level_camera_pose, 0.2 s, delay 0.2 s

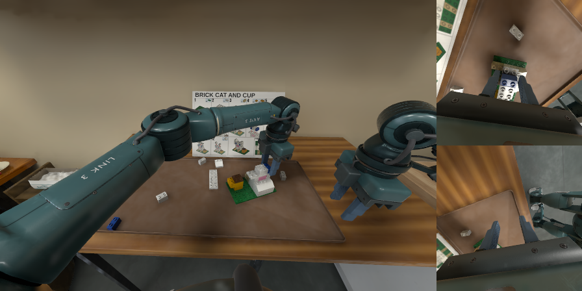R 291 309 201, 1 100 0, -15 0 -99, 42. L 176 353 375, 0 100 0, 32 0 -95, 40. Base. Camera 441, 0 57 82, 100 0 0
R573577300501600500485500401042 L544588344500600500532500405040 B500500500

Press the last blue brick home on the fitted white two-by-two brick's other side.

L539579342500600500531500405040
